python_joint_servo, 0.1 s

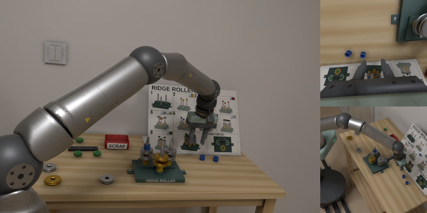R joints 10 54 6 57 5 63 -56, 743 -58 929, 13 14 -98, -72 69 0, 40. Torso joints 494. Base. Camera -213 -494 1319, 81 53 -25, 57 -81 12
arm.servo_j([0.182, 0.939, 0.105, 0.993, 0.083, 1.097, -0.969])
arm.gripper.move(0.040)
torso.move(0.494)
base.move(0.000, 0.000, 0.000)

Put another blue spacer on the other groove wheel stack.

arm.servo_j([0.203, 1.080, 0.120, 0.787, 0.096, 1.139, -0.994])
